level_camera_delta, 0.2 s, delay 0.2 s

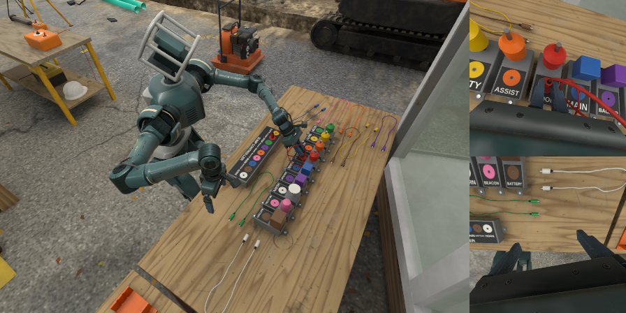R -96 753 499, 0 100 0, -31 0 -95, 110. L 286 906 839, 54 78 -33, -53 1 -85, 14. Base. Camera 988, -3 74 67, 100 4 0

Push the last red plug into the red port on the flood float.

R500500500 L500515501500500500487 B500500500
